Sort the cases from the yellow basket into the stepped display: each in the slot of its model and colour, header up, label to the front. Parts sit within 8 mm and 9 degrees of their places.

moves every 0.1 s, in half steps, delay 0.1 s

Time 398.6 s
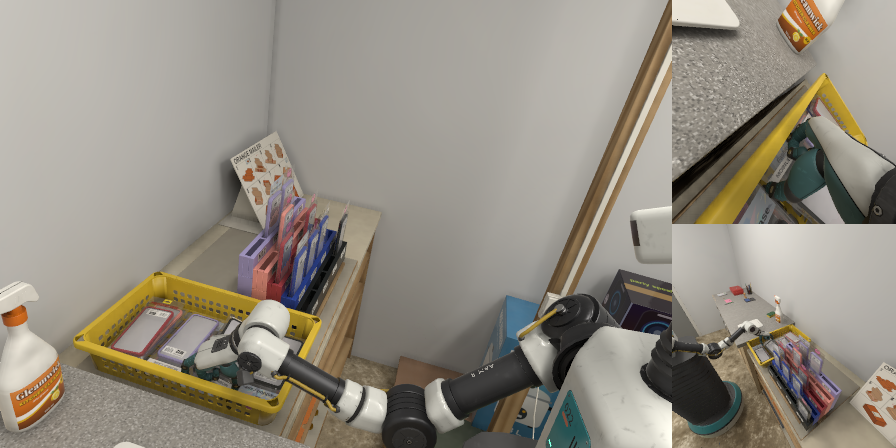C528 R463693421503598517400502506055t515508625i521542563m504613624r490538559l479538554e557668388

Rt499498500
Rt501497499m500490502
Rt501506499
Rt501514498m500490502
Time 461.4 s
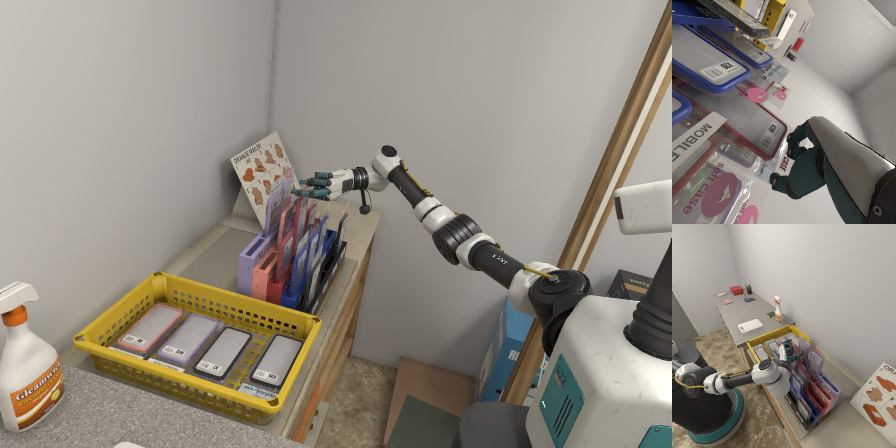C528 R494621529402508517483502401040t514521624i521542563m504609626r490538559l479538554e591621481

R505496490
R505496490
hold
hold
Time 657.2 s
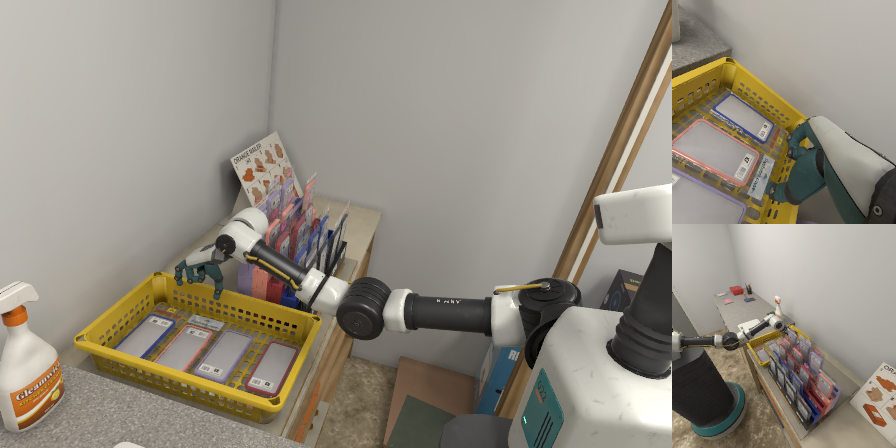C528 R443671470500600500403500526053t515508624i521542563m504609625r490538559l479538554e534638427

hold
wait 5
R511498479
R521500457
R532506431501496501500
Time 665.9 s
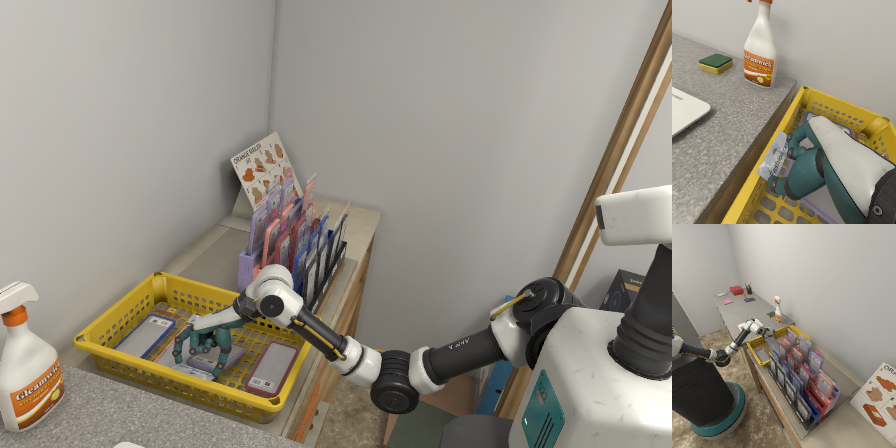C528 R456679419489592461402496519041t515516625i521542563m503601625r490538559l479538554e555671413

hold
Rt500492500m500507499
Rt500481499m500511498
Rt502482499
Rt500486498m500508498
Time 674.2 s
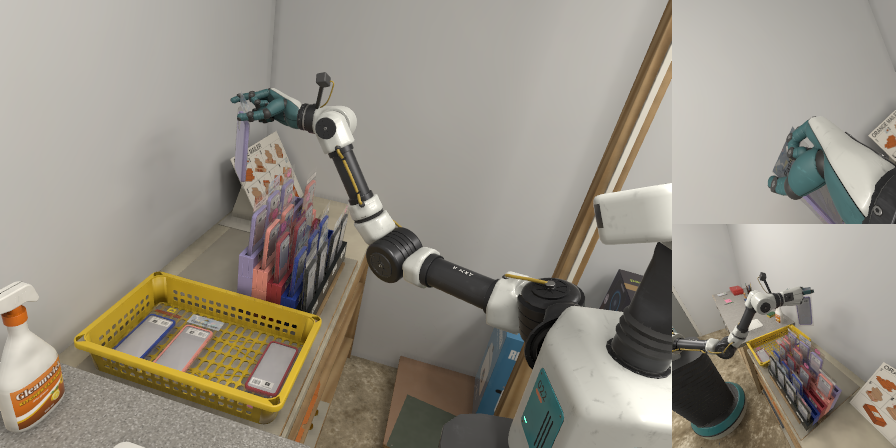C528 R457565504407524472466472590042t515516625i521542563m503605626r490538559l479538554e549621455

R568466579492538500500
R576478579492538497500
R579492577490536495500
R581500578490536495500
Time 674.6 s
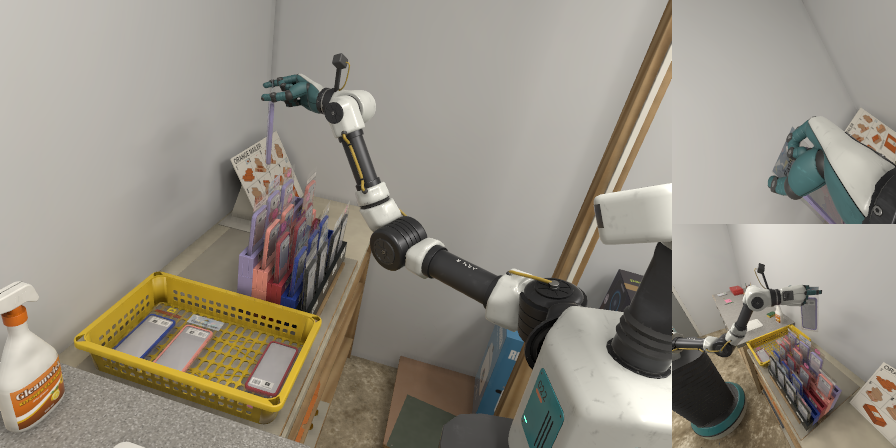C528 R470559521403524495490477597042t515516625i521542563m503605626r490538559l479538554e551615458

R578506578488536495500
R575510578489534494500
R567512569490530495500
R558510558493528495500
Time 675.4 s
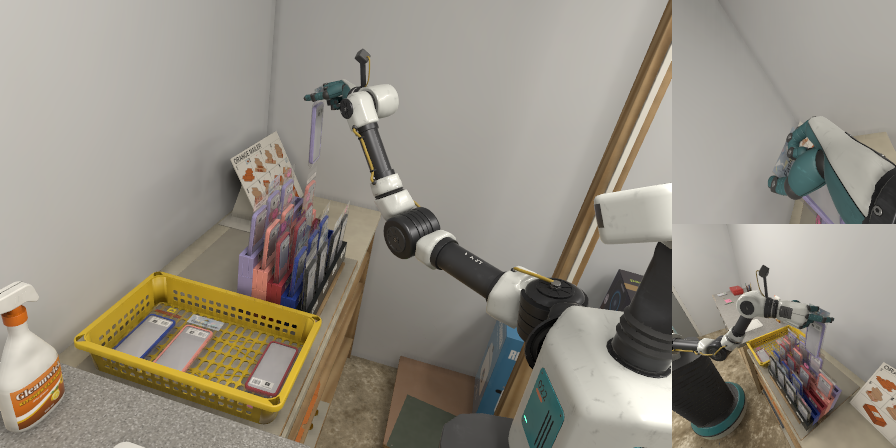C528 R495563549409531529526489596042t515516625i521542563m503605626r490538559l479538554e558612463

hold
hold
hold
hold
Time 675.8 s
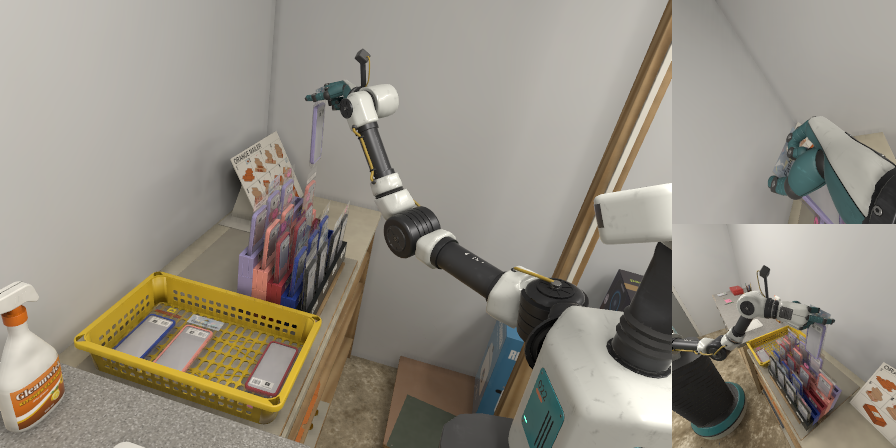C528 R495563550410532530527489596042t515516625i521542563m503605626r490538559l479538554e558611463

R504496496
hold
hold
R503496495
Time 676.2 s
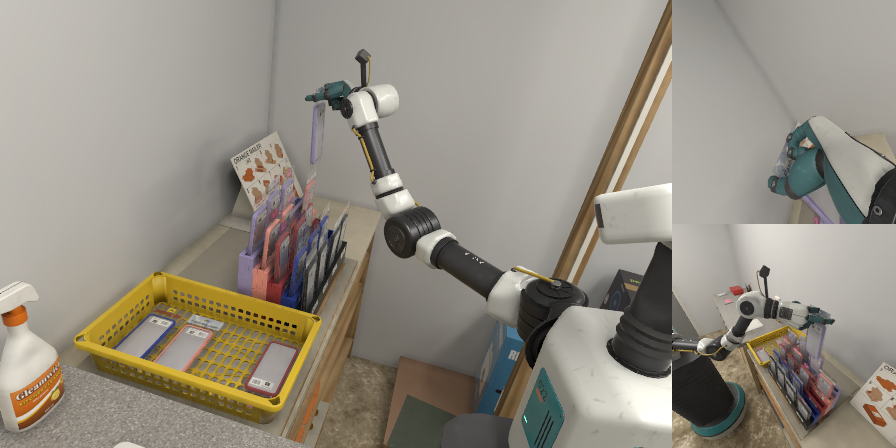C528 R495563550410531530527489596042t515516625i521542563m503605626r490538559l479538554e558611463

hold
hold
B500497500
B498490500
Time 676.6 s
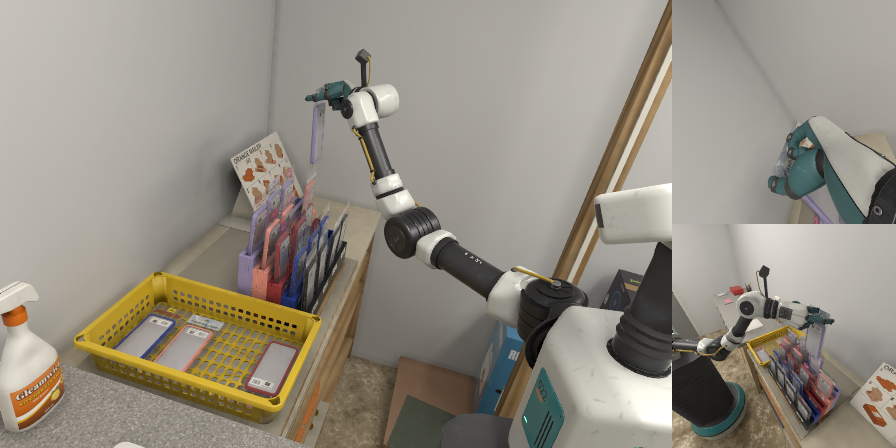C528 R495563549410531530527489596042t515516625i521542563m503605626r490538559l479538554e558612463

B496480500
B495471500
B495465500
B495466500
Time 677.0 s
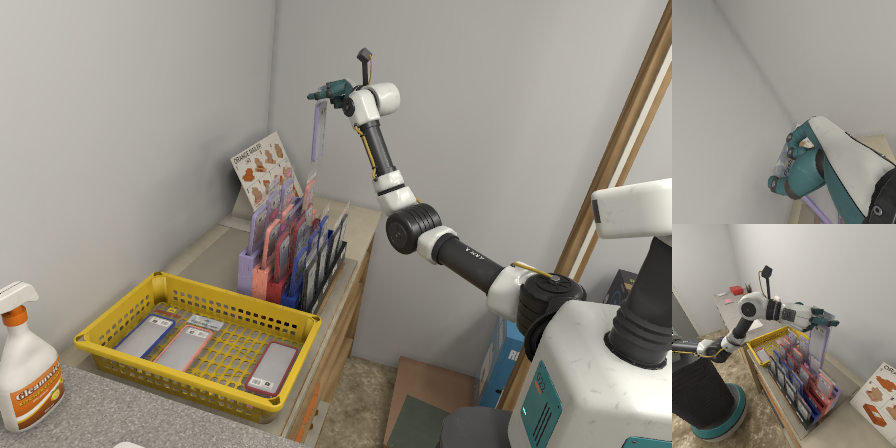C528 R497563555410531530527489595042t515516625i521542563m503605626r490538559l479538554e560611470

B495471500
B497480500
hold
hold
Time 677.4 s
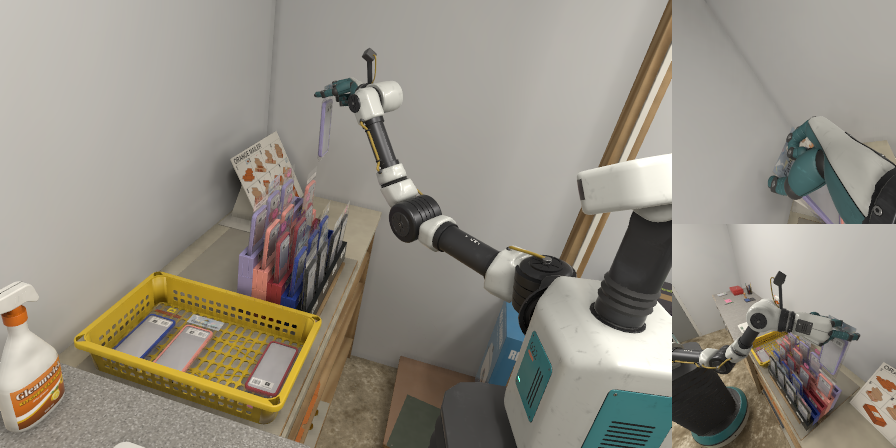C528 R501564570410531529527489596042t515516625i521542563m503605626r490538559l479538554e563612482

hold
hold
hold
hold
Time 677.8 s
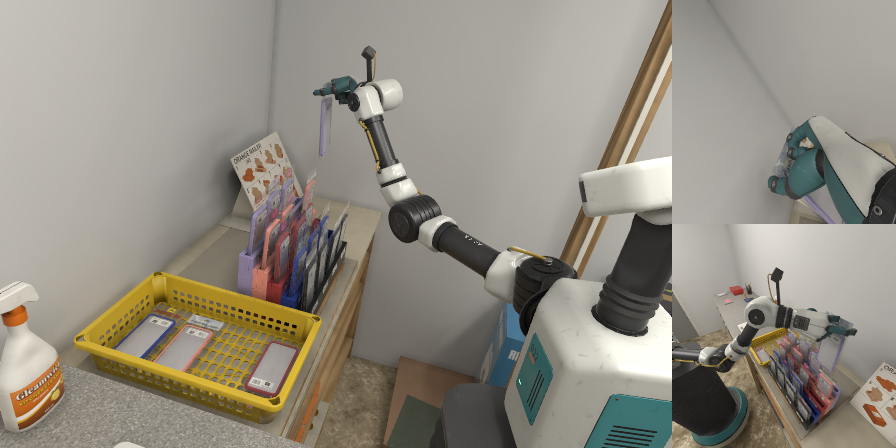C528 R500562567410531530527488596042t515516625i521542563m503605626r490538559l479538554e563612482

hold
hold
hold
hold
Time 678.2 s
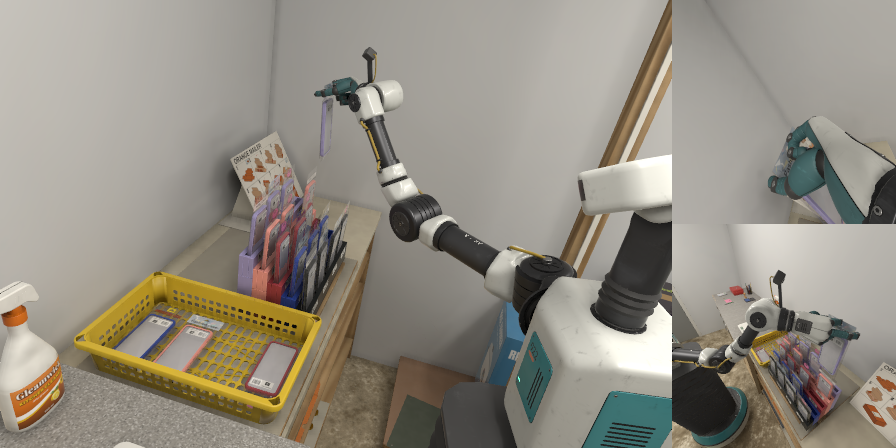C528 R500563569410531530527489596042t515516625i521542563m503605626r490538559l479538554e563612482

hold
R497486500
R490474504500500503500
R477460507500500506500
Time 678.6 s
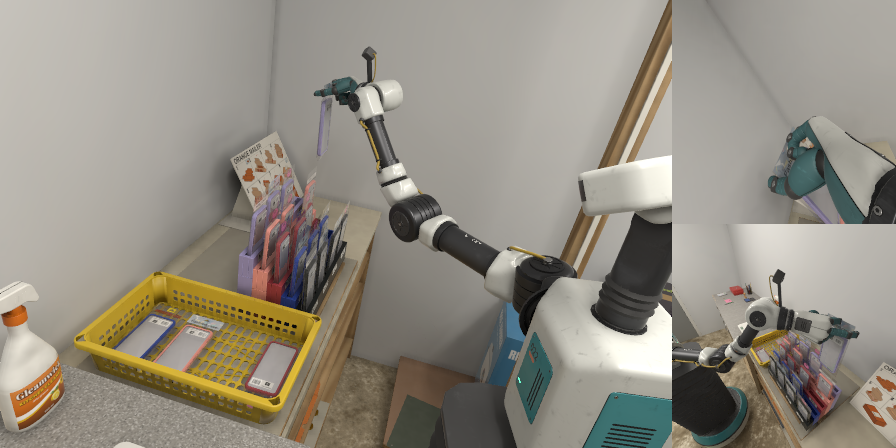C528 R500563569410532530527489596042t515516625i521542563m503605626r490538559l479538554e562611482

R465458509501500507500
R454468512502500509500
R451494511504500507500
R456532507505502506500
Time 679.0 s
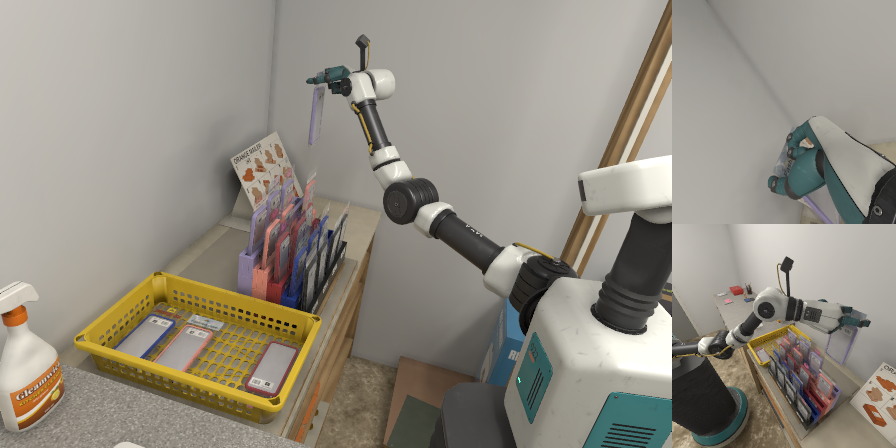C528 R493556571408527529527490596042t515516625i521542563m503605626r490538559l479538554e556597476

R467564502507502505500
R479592497508502500500
R491602492508500500500
R496602487507500499500
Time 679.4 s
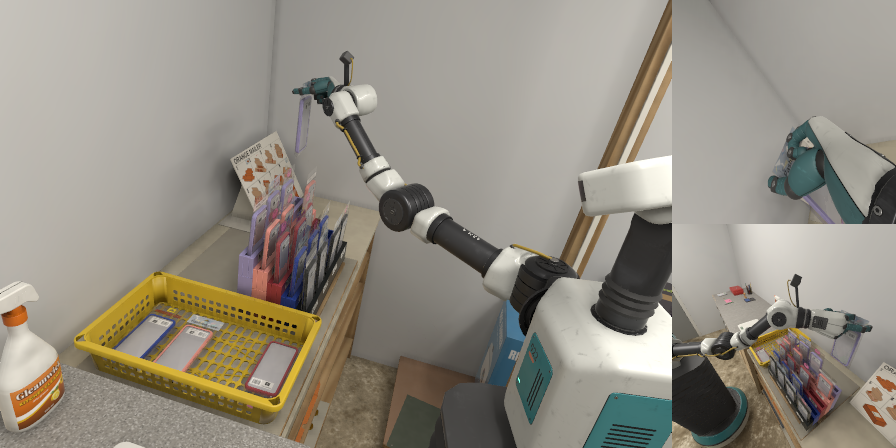C528 R485567573408524531529486595042t515516625i521542563m503605626r490538559l479538554e555606476

R501596486507500499500
R501590486507498499500
R501584486507498499500
R502574490
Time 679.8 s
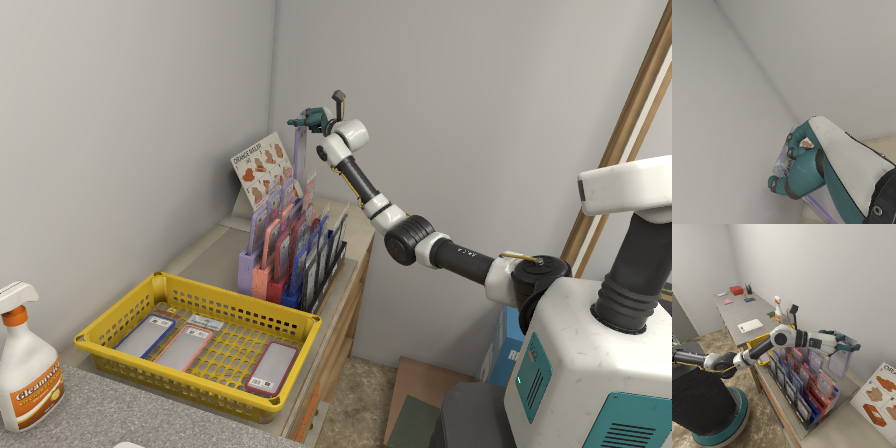C528 R484588571408523532528481594042t515516625i521542563m503605626r490538559l479538554e564627480

R500560492504500499500
R502540493
R502524493
R503508495
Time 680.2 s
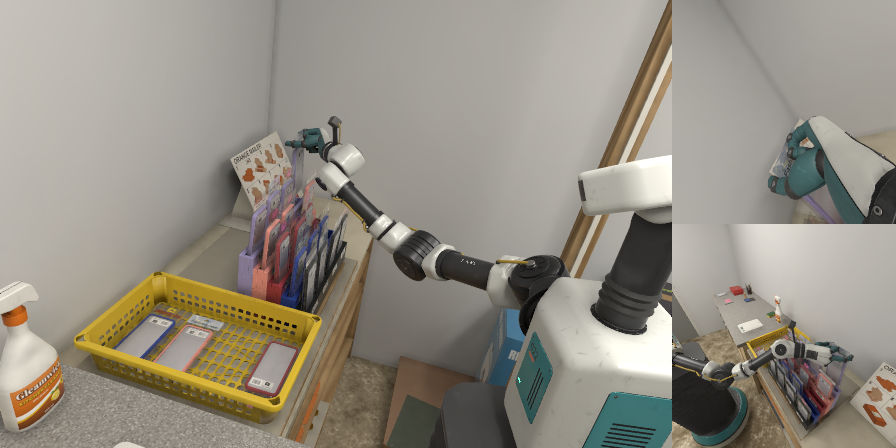C528 R483602570408523533528478594042t515516625i521542563m503605626r490538559l479538554e570636481

hold
hold
hold
R500496497
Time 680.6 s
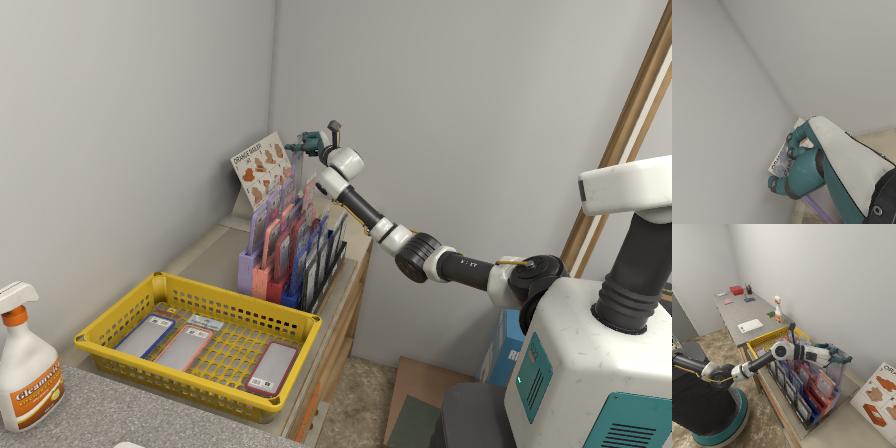C528 R484603570408523533528478594042t515516625i521542563m503605626r490538559l479538554e571637481

R497498497500500497500
R499502496
R502504496500500500500
R503508497
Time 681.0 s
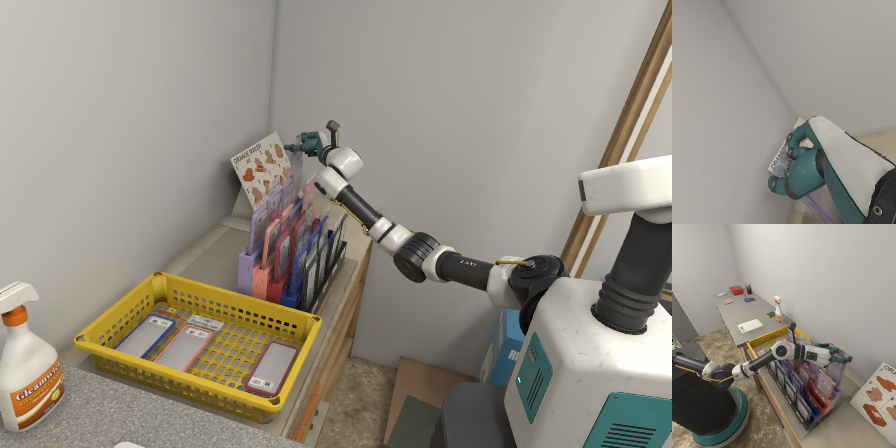C528 R483604570408524533528478594042t515516625i521542563m503605626r490538559l479538554e570637481

R504508499
R504508496
R503504492
R502502490499500501500
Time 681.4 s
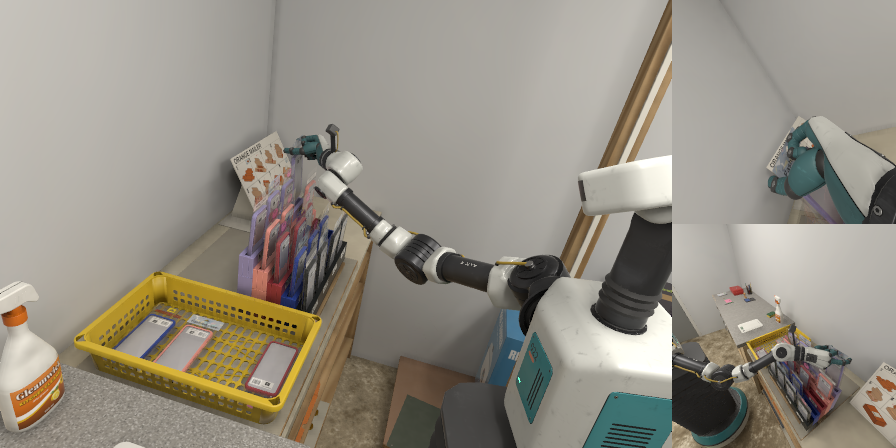C528 R483606570408523533528478594042t515516625i521542563m503605626r490538559l479538554e571638481

R502502496496500501500
R504504502496500501500
R505504506496500501500
R507502507496500501500
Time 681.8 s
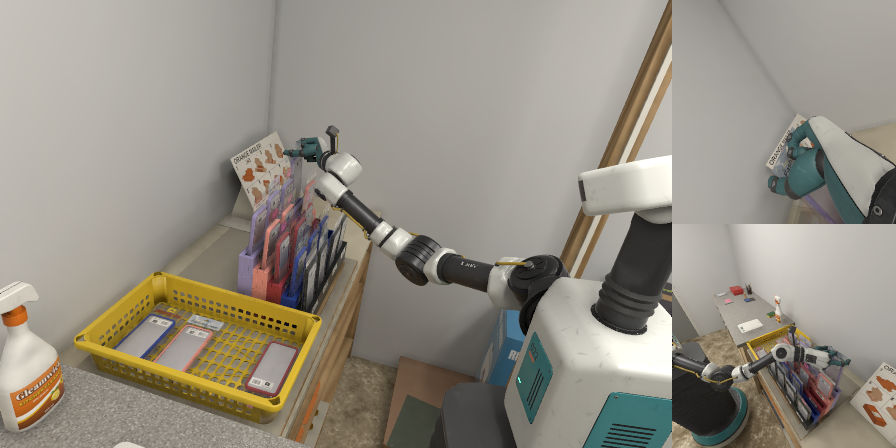C528 R483608569408524532528481594042t515516625i521542563m503605626r490538559l479538554e572639481

R507500507494500503500
R505500506494500503500
R505502506496500501500
R507502505496500501500
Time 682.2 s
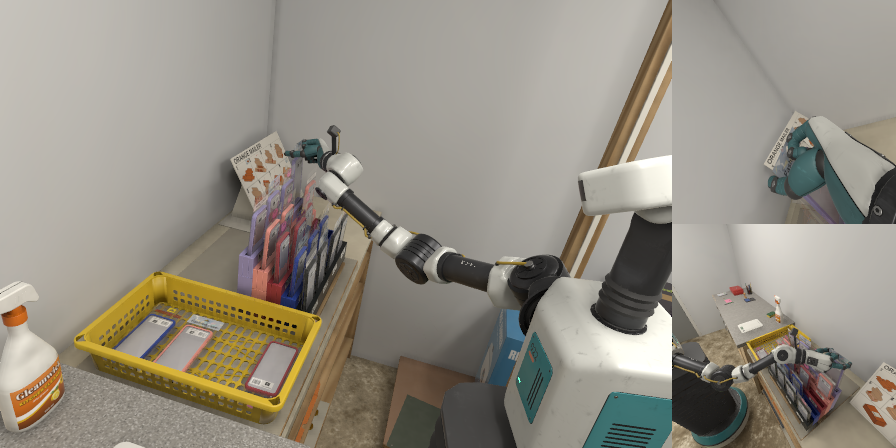C528 R484609572408523531528485595042t515516625i521542563m503605626r490538559l479538554e572638481

R507504505
R508506503497502500500
R507506502
R509504498496500493500
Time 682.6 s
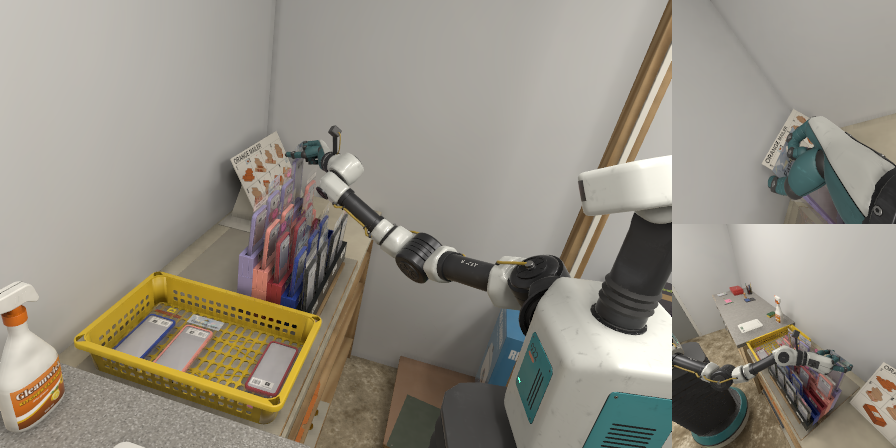C528 R484611573408524531528487595042t515516625i521542563m503605626r490538559l479538554e572637481

R509502495495500486500
R510500493494500481500
R509502495495500480500
R509502495495498480500
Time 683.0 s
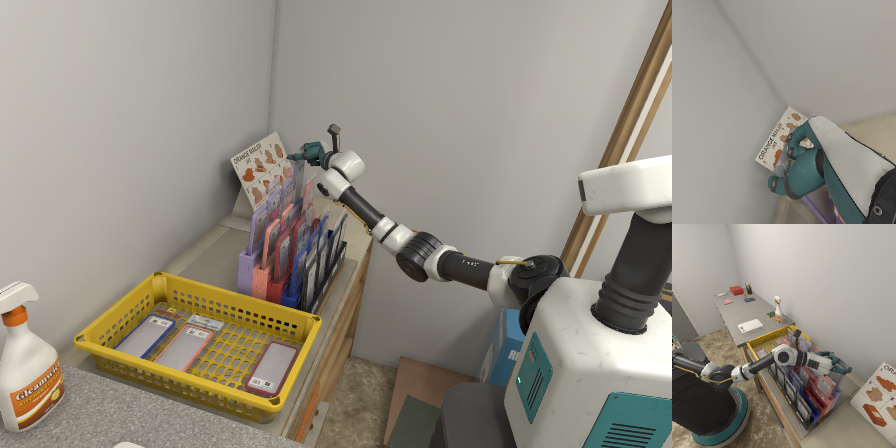C528 R486613573410532530528488595042t515516625i521542563m503605626r490538559l479538554e572636482

R509502495494498481500
R509502495495500483500
R509502495497500481500
R507504493495500480500
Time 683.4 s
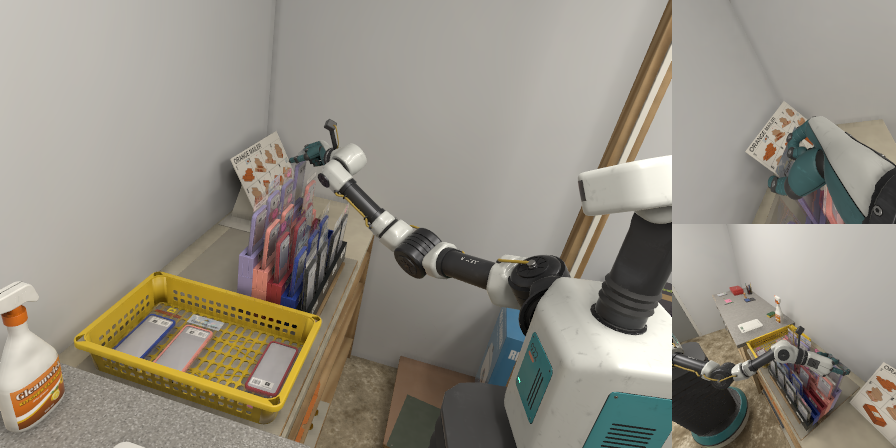C528 R487615573415545528525488596042t515516625i521542563m503605626r490538559l479538554e570634482

R506504495494500481500
R506504495494500481500
R506504497495500480500
R503504497495500480500
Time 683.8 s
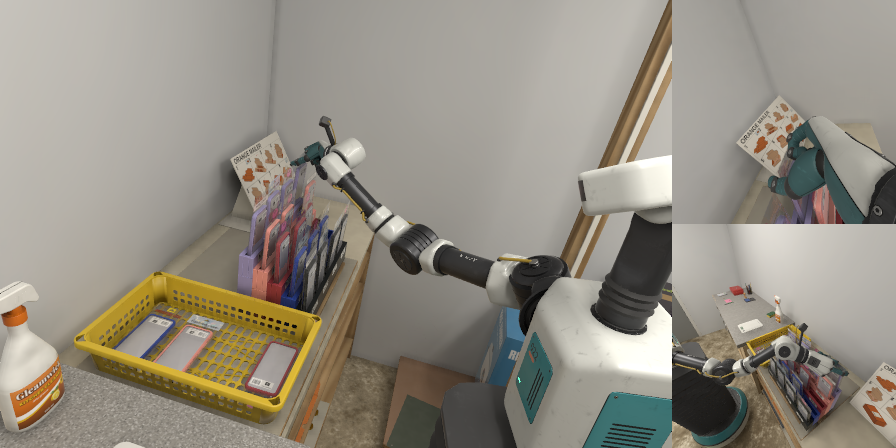C528 R488617572422557526524488596043t515516625i521542563m503605626r490538559l479538554e567631481

R502504496495500480500
R500504497495502480500
R501504499495502483500
R497506497495500483500
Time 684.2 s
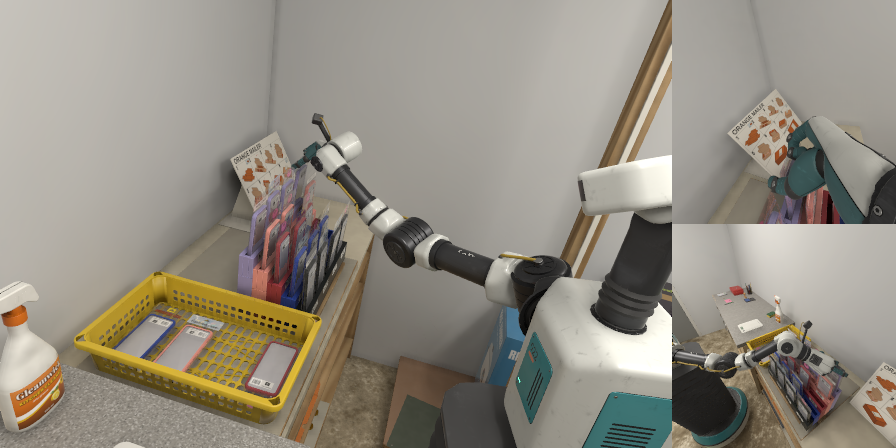C528 R488619573431568524522488597043t515516625i521542563m503605626r490538559l479538554e561625479

R499506499497500484500
R497506497
R499506496
R502506496
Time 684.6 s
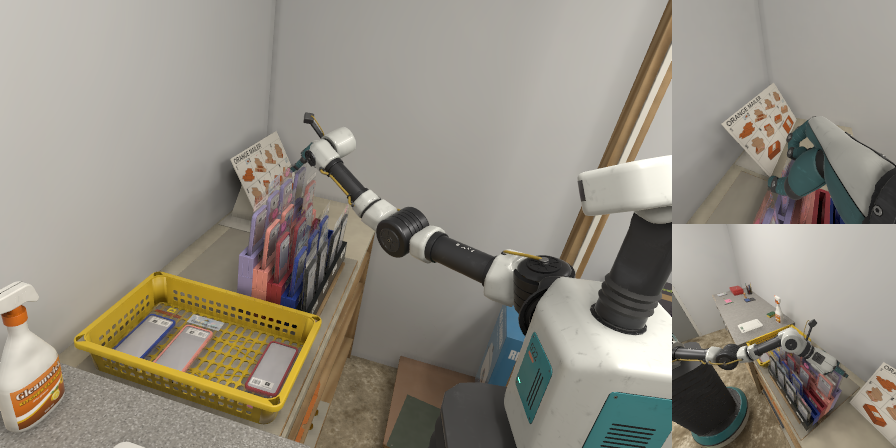C528 R487621573438575522521489597043t515516625i521542563m503605626r490538559l479538554e556618476

R503504497
R504502496
R503496495t501500498i500499500
hold
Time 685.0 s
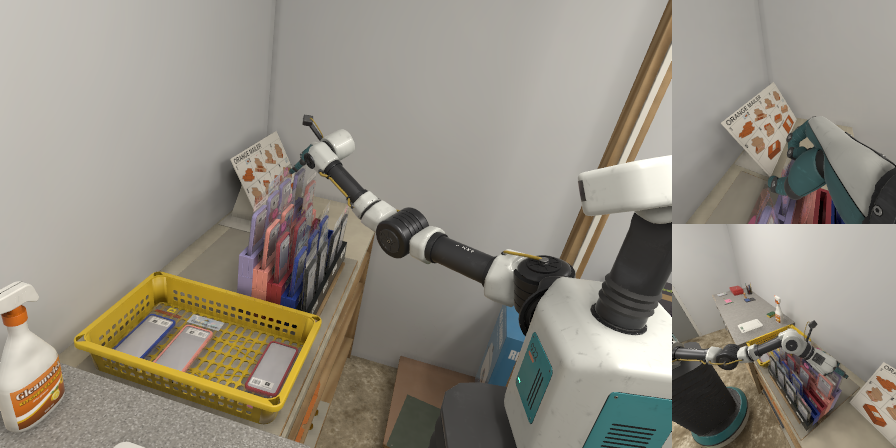C528 R487623573438575522521489597043t515516625i521542564m503606626r490538559l479538554e556619476

R502496496t501499497
Rt500502498
Rt500504499
Rt499505502
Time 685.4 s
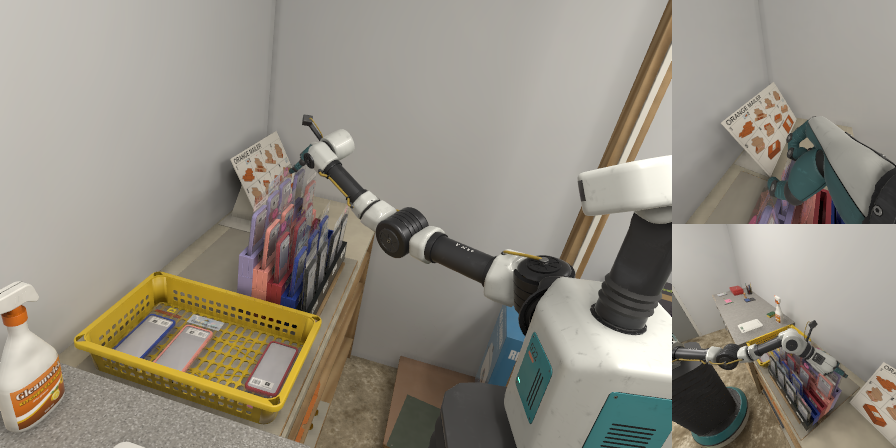C528 R487623573438575522521489597042t516514622i521541563m503602626r490538559l479538554e556619476

Rt500499501i500501500m500504500
Rt501491501m500508499
Rt502490499i500502500m500509498
Rt502492499m500508498
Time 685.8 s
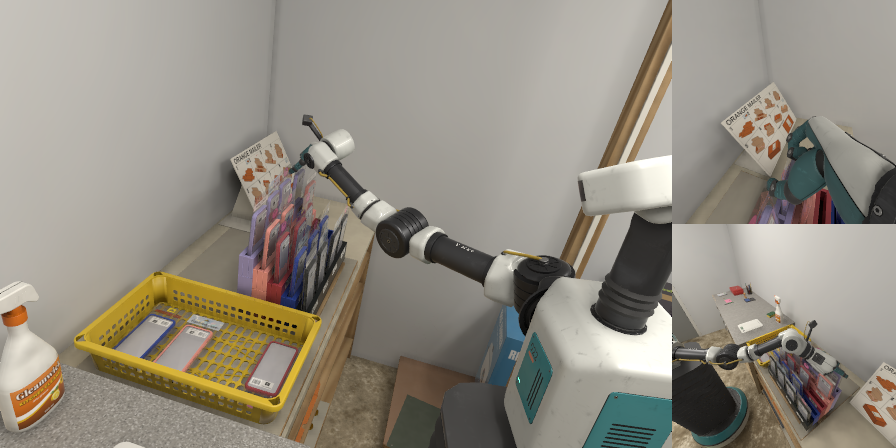C528 R487623573438575522521489597049t516510624i521542563m503608626r490538559l479538554e556619476

Rt500499500i500500501m500502500
Rt499502500m500499501
Rt499503500i500498501m500497501
Ri501497500
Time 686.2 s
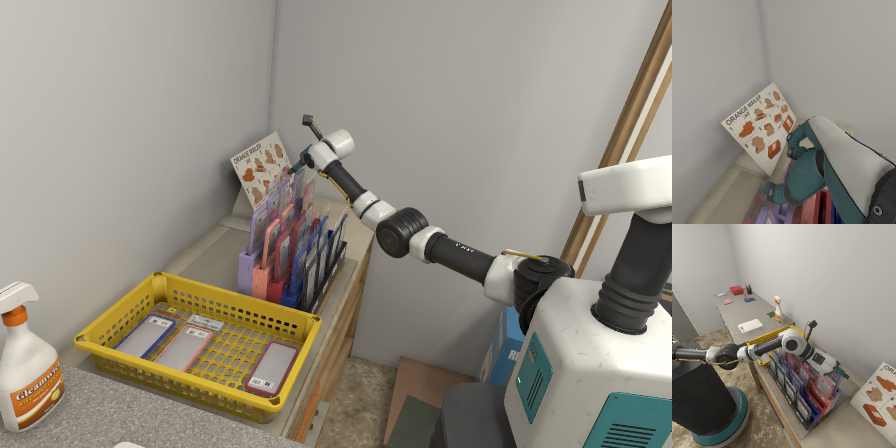C528 R487623573438575522521489597055t517507623i521543564m503611625r490538559l479538554e556619476

Ri501497499
Ri501499498
Ri500501498
Ri499502499
Ri499503500
Ri499503501
R506490495i499503502
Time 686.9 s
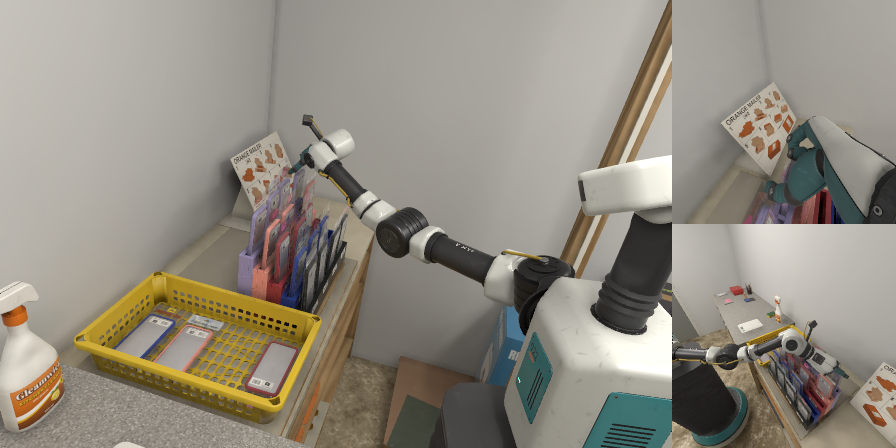C528 R487623573438575522521489597053t516509623i521542563m503610625r490538559l479538554e556619476

R510472493i499501502
R519448491500500500500i500499501
R531424486i501498500
R530418473500496497500i501498499
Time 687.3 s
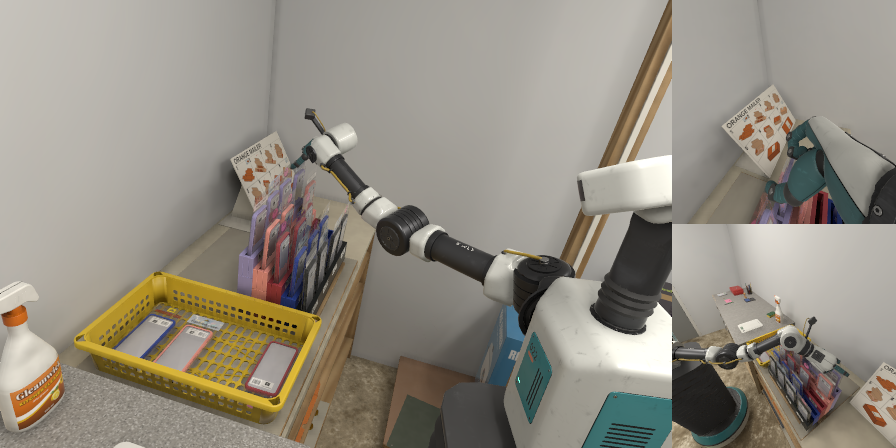C528 R489616572438575522521489597053t516509623i520543565m503610625r490538559l479538554e556618476

R502428448502486490500
R465446424504476486500t499496500m501500500
R434468414504472483500t499496501
R420484413504470483500
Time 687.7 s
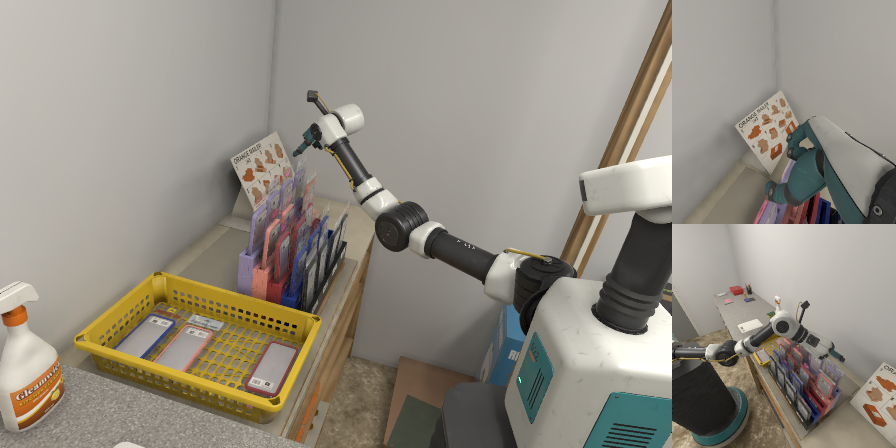C528 R487604562441579517509486599054t516507623i521542564m503610625r490538559l479538554e554615475

R420498416502472482500
R421504415504472483500
R427508415504472483500
R428512411507470483500
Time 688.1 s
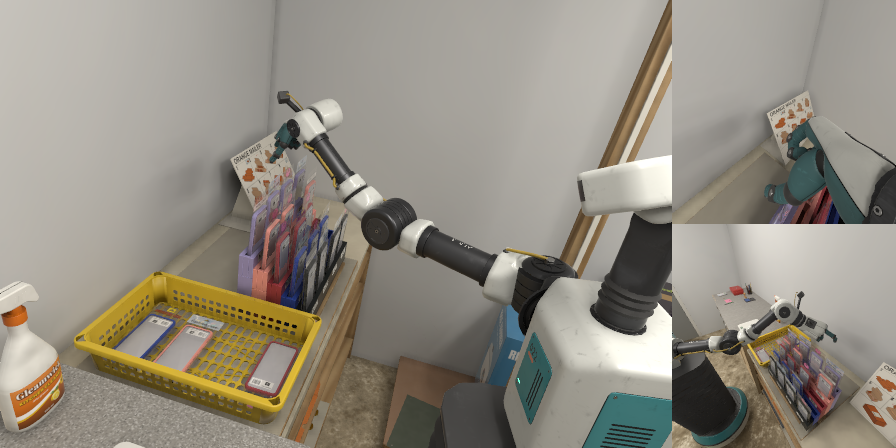C528 R470605545449586508488484598057t515504624i521542564m504610625r490538559l479538554e545609466

R433520410507470483500
R437528409505470482500
R443534406505470482500
R447538402505468482500
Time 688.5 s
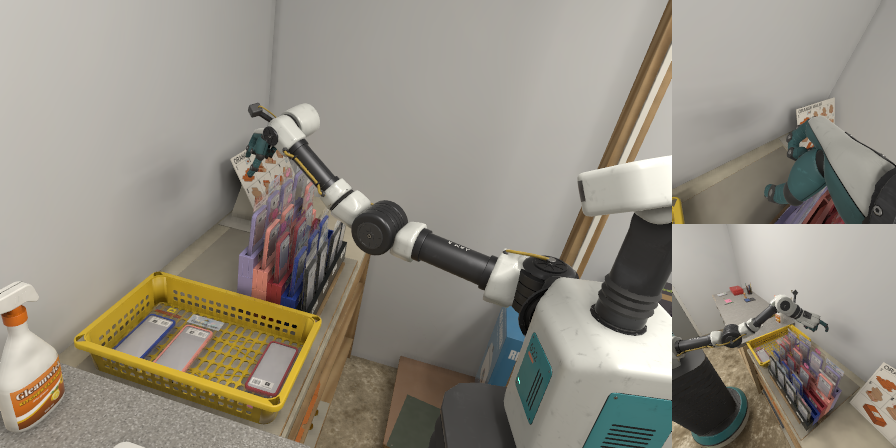C528 R456610527460592501465484592057t515504624i521542564m504610625r490538559l479538554e539608458

R454542404505468482500
R457542401505468482500
R465546400508468482500
R469550399508468482500
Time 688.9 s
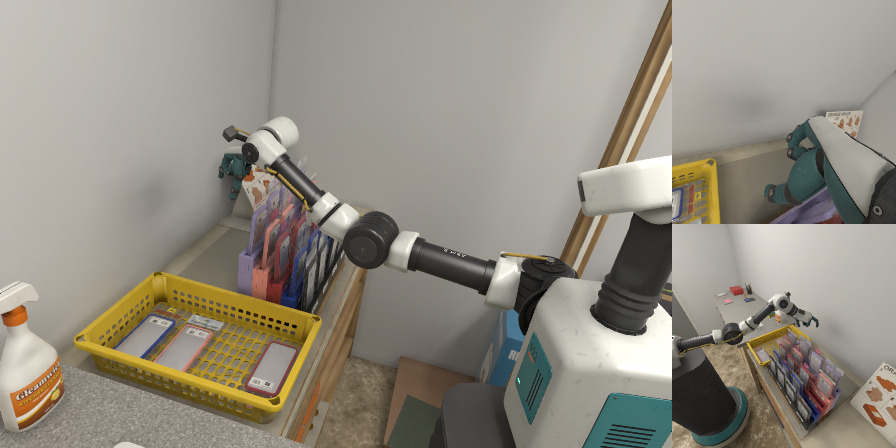C528 R447620507472596497444486582057t515504624i521542564m504610625r490538559l479538554e535611449

R476554401507468483500
R480558403505468482500
R488566409505468485500
R496574415504468486500
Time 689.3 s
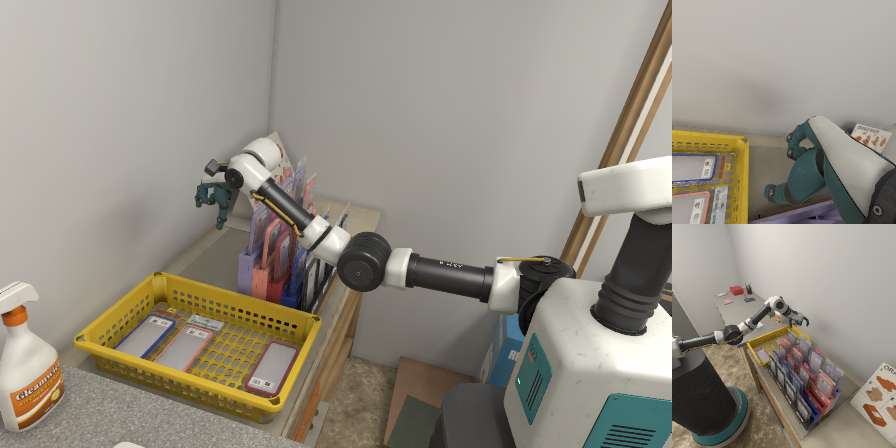C528 R442632488485599498426490566057t515504624i521542564m504610625r490538559l479538554e532620441

R504584424503468489500
R511586428503468489500
R515590430505470490500
R516586434503472492500
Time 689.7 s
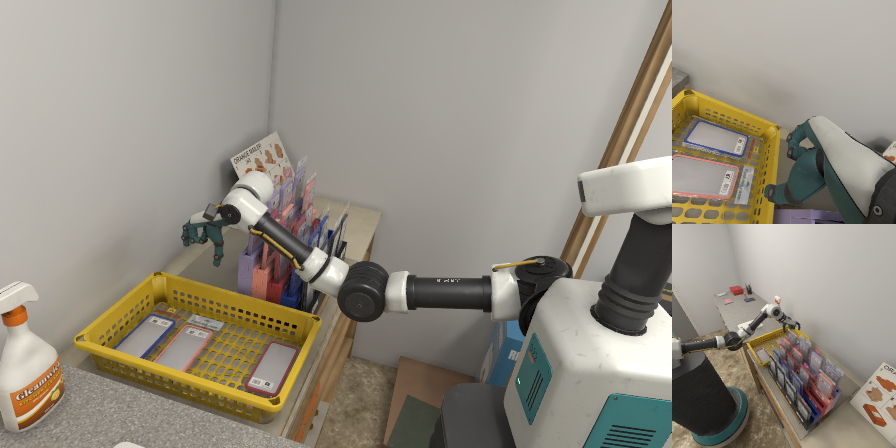C528 R443650472494600498412496547057t515504624i521542564m504610625r490538559l479538554e534634435

R518582439502474493500
R517572447502476493500
R515558457502480496500
R512538471500486497500
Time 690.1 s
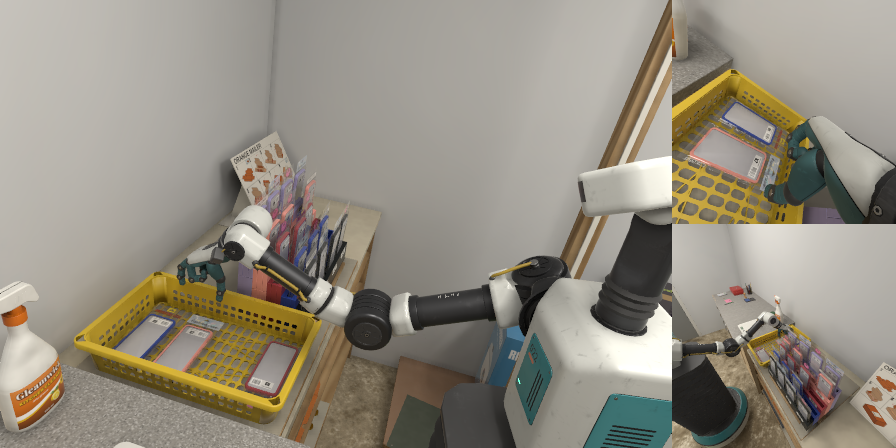C528 R446666461499600500405499531057t515504624i521542564m504610625r490538559l479538554e538647430

R506518486
hold
hold
hold
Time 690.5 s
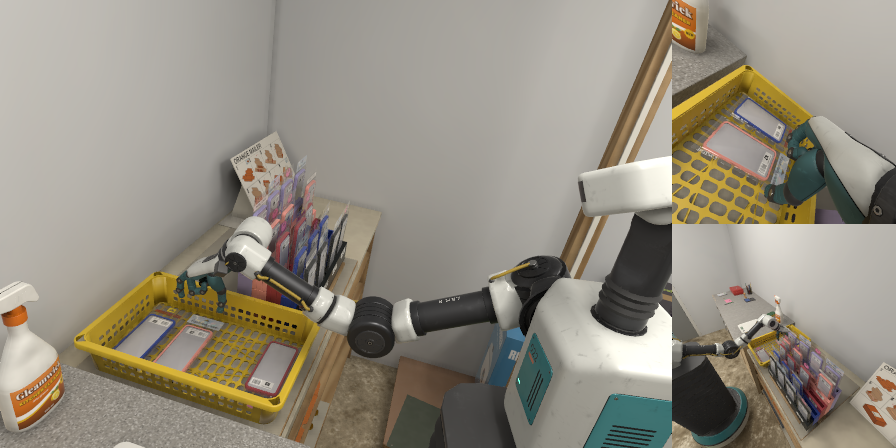C528 R447670458500600499404500527057t515504624i521542564m504610625r490538559l479538554e540651429

hold
R503496497
R501496499
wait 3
B501498500
B505489500
B510477500
B513469500
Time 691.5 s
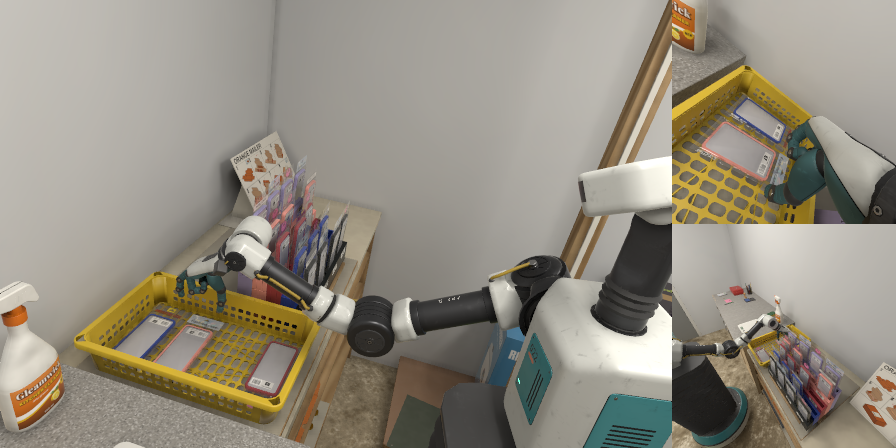C528 R446670459500600500404500527057t515504624i521542564m504610625r490538559l479538554e540650430

B511473500
R503498506500500500500 B506485500
hold
hold
